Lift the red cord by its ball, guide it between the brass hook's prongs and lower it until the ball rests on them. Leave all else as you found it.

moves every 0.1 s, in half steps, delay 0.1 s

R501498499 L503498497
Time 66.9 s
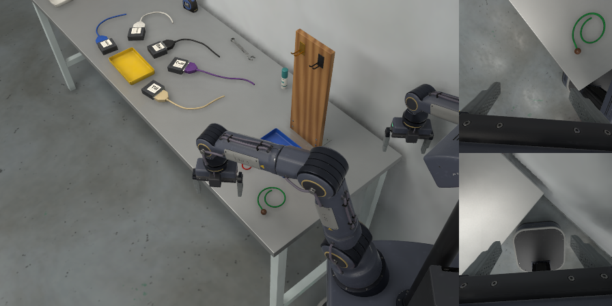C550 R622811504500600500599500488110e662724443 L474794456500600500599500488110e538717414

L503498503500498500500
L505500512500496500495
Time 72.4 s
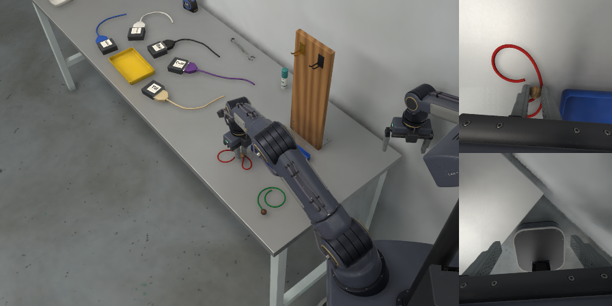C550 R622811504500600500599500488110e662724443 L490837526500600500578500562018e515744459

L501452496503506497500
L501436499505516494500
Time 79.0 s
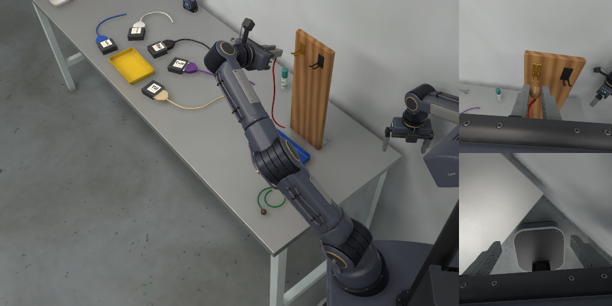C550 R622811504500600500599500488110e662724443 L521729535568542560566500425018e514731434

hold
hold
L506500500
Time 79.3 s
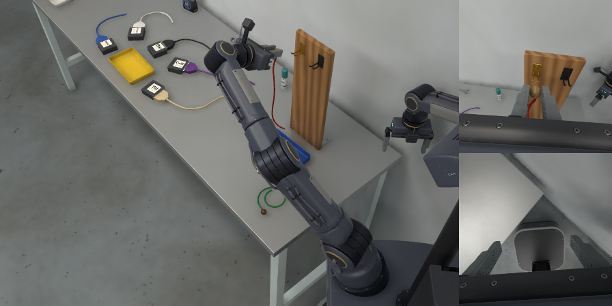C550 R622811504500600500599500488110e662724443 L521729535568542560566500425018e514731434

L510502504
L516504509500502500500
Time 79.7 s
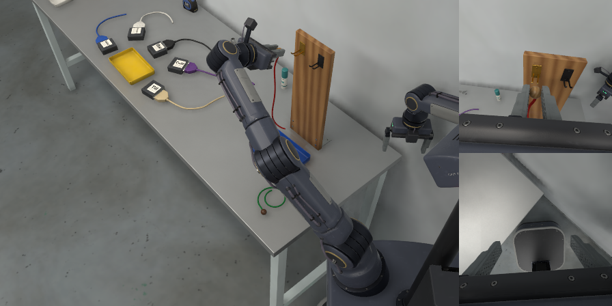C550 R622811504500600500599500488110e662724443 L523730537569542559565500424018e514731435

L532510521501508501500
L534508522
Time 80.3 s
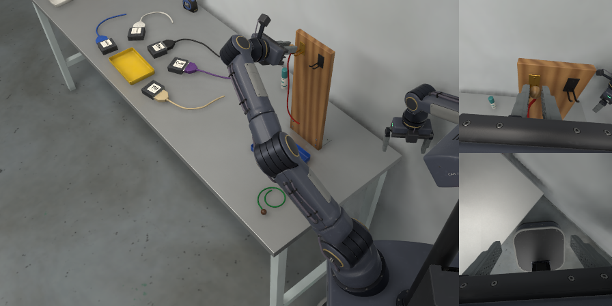C550 R622811504500600500599500488110e662724443 L533734545571542556562500422018e515733441

L522508514
L518512510
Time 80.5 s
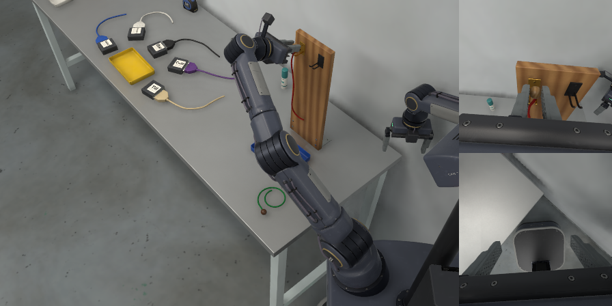C550 R622811504500600500599500488110e662724443 L535735547571542556562500422018e515733442

L513514506
L507514501
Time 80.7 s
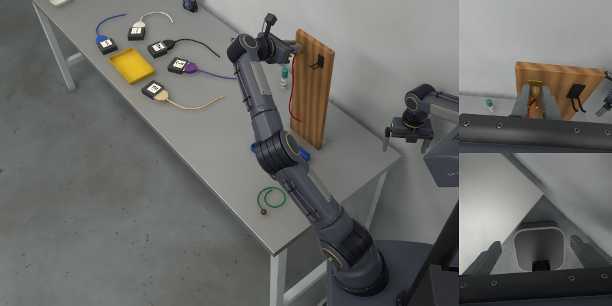C550 R622811504500600500599500488110e662724443 L537736549571542556562500422018e515734443

L503512500
L500510500
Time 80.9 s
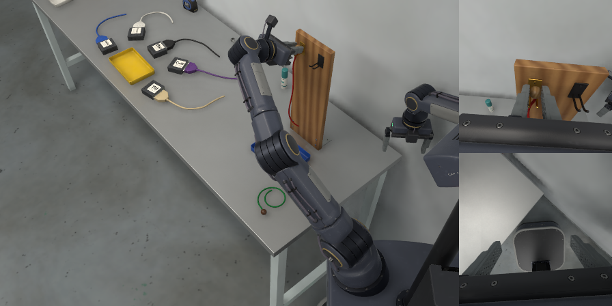C550 R622811504500600500599500488110e662724443 L537738549571542556562500422018e515734442

L500510500
L501508499
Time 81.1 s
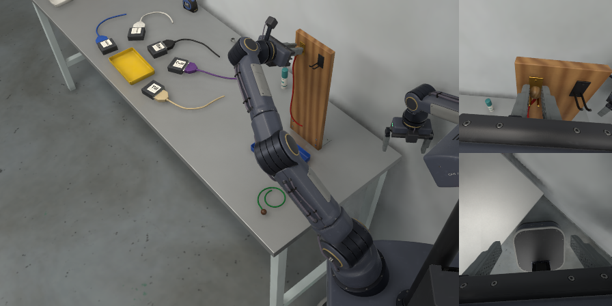C550 R622811504500600500599500488110e662724443 L537739549571542556562500422018e515734442

L503506497
hold
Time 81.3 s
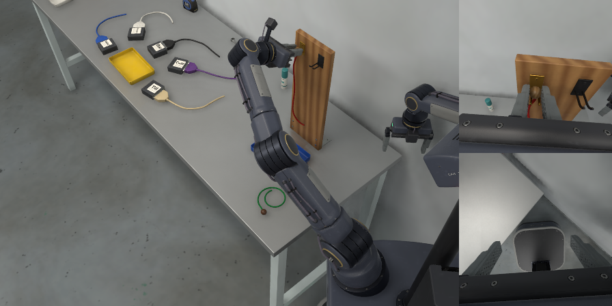C550 R622811504500600500599500488110e662724443 L537741549571542556562500422018e514734442

hold
L501500496500500500522
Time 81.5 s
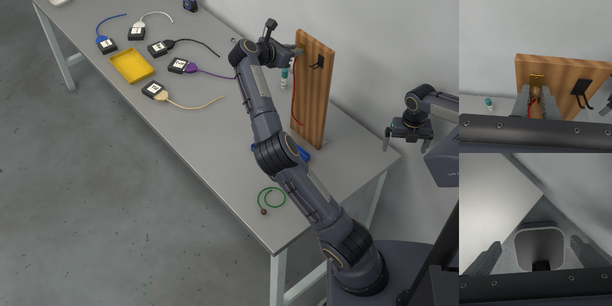C550 R622811504500600500599500488110e662724443 L537741549571542557562500422018e514734442

hold
hold
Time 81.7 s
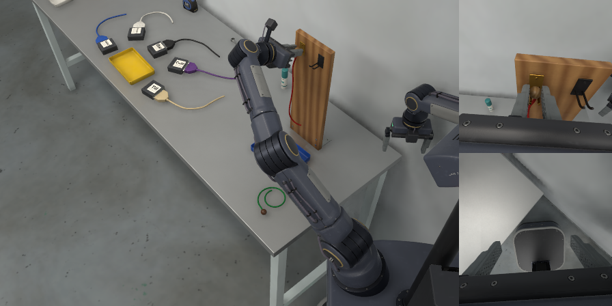C550 R622811504500600500599500488110e662724443 L537741549571542557562500422018e514734442

hold
hold
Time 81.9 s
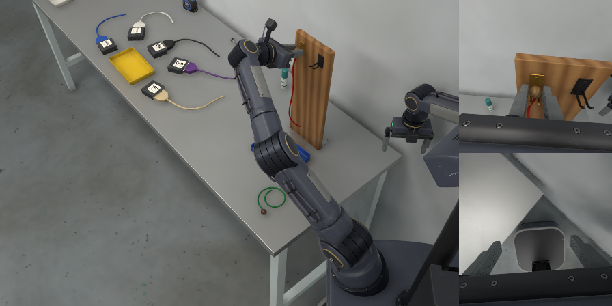C550 R622811504500600500599500488110e662724443 L537741549571542557562500422029e514734442

hold
L503496497500500500540
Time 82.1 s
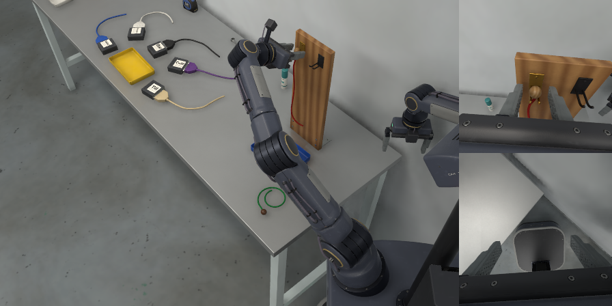C550 R622811504500600500599500488110e662724443 L537741549571542557562500422040e514734442

L497494494500500500540
L489490488500500500528
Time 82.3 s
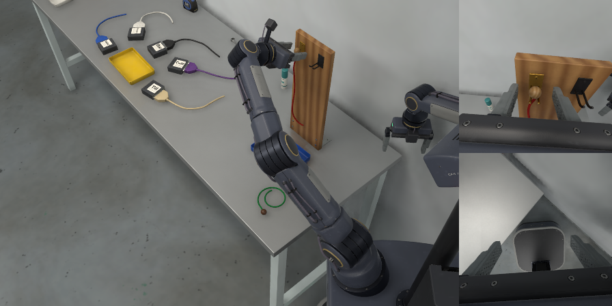C550 R622811504500600500599500488110e662724443 L537741549571542556562500422062e514734442

L475482477
L461474465
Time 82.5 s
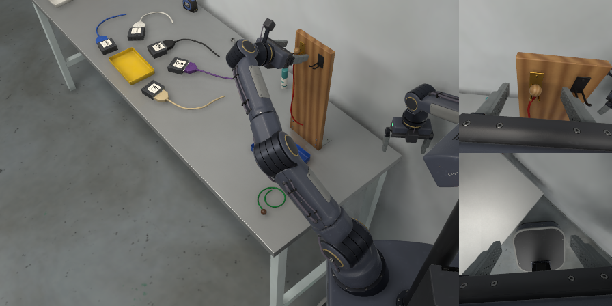C550 R622811504500600500599500488110e662724443 L535740548571542556562500422082e514734441

L451468456
L441462449
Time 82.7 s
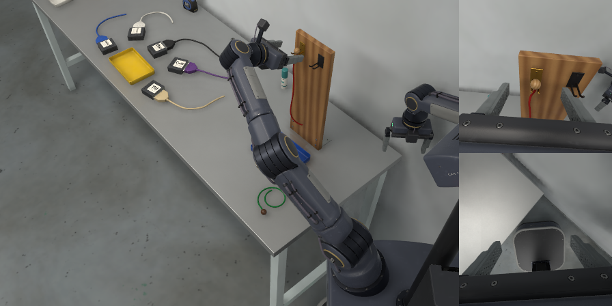C550 R622811504500600500599500488110e662724443 L530737544571542557562500422082e514733440

L446464452
L455470460
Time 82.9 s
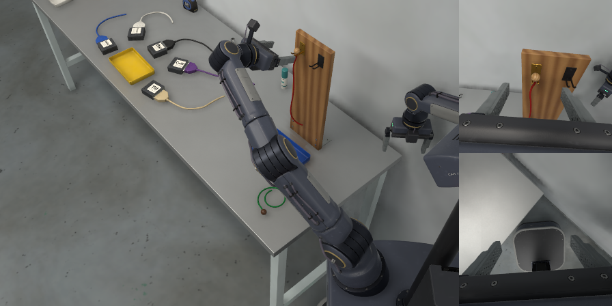C550 R622811504500600500599500488110e662724443 L523733538571542557562500422082e513733438

L470478473
L484488482
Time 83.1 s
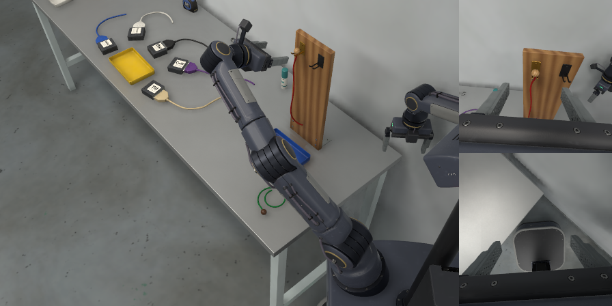C550 R622811504500600500599500488110e662724443 L519730534571542557562500422082e513733437

L494494489
hold
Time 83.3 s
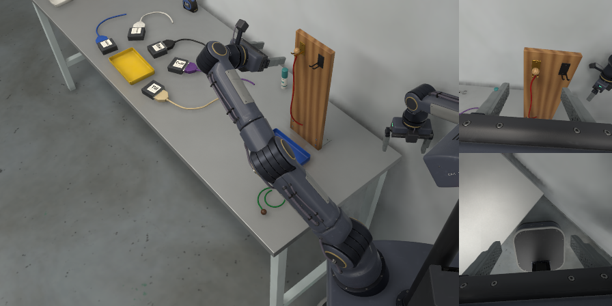C550 R622811504500600500599500488110e662724443 L517729533571542557562500422082e512734437

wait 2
L501498499
hold
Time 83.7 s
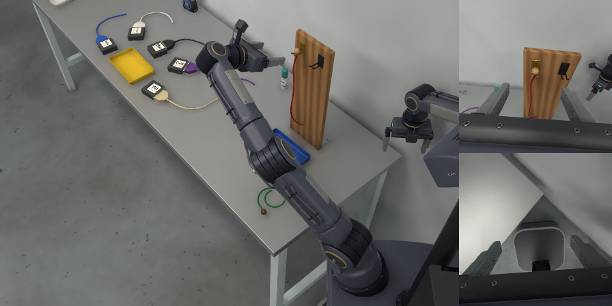C550 R622811504500600500599500488110e662724443 L517729533571542556562500422082e512734437

hold
hold
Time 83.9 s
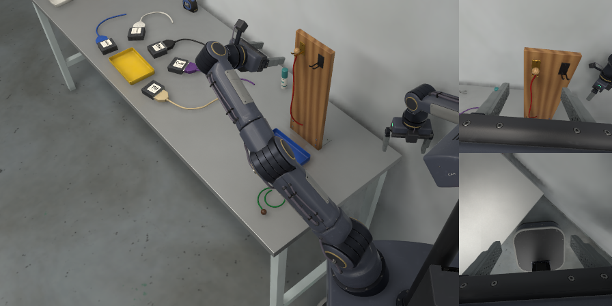C550 R622811504500600500599500488110e662724443 L517729533571542556562500422082e512734437

hold
hold
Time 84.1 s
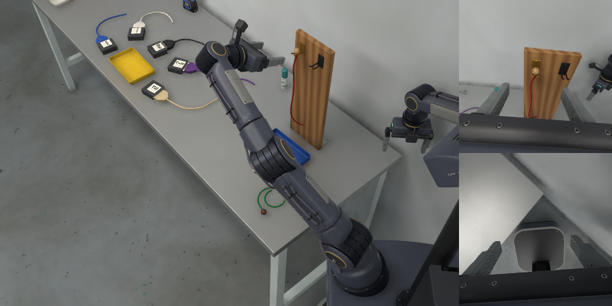C550 R622811504500600500599500488110e662724443 L517729533571542556562500422082e512734437

hold
hold
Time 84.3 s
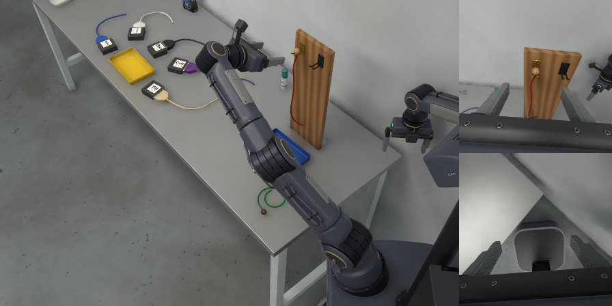C550 R622811504500600500599500488110e662724443 L517729533571542556562500422082e512734437

hold
hold
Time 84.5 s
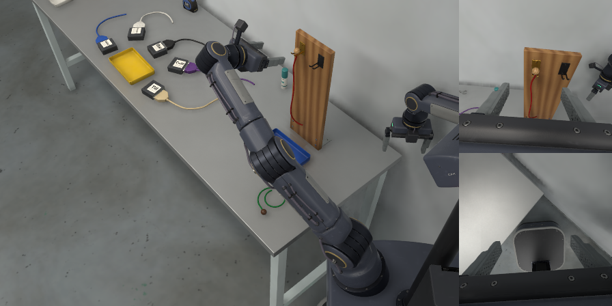C550 R622811504500600500599500488110e662724443 L517729533571542556562500422082e512734437

done
